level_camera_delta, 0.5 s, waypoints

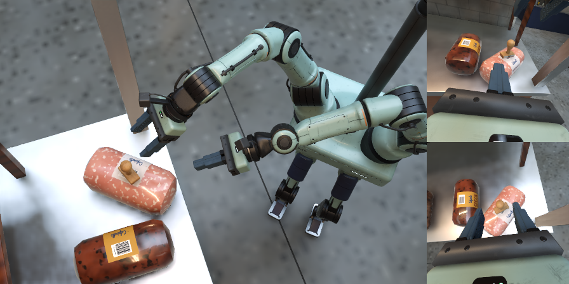R -155 1045 473, -65 72 -26, -37 0 93, 60. L -18 1130 444, -93 29 -20, -21 0 98, 0. Camera 2323, 1 91 41, 100 -2 0

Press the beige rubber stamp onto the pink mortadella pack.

R500498500500500500500 L504499501500500500540
